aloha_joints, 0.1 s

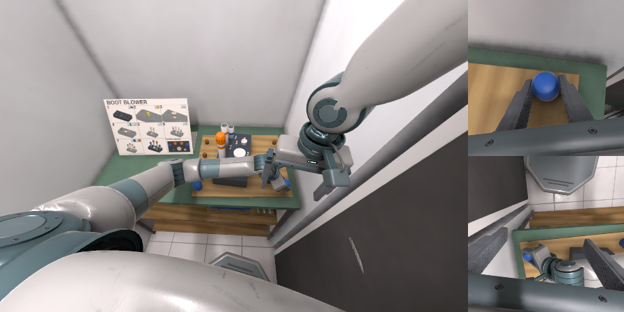R joints 158 -3 -146 140 154 -22 58, 353 -75 327, 0 0 -100, 0 100 0, 128. L joints 45 16 -74 103 -143 66 18, 548 -126 32, 28 -50 -82, -87 -49 0, 43. Torso joints 789. Camera 128 20 708, 61 16 -78, 26 -97 0
[0.786, 0.273, -1.291, 1.797, -2.490, 1.154, 0.318, 0.34, 2.756, -0.059, -2.549, 2.442, 2.681, -0.381, 1.005, 1.00, 0.789]

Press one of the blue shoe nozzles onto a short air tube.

[0.786, 0.273, -1.291, 1.796, -2.490, 1.153, 0.318, 0.25, 2.755, -0.059, -2.549, 2.442, 2.681, -0.381, 1.005, 1.00, 0.789]
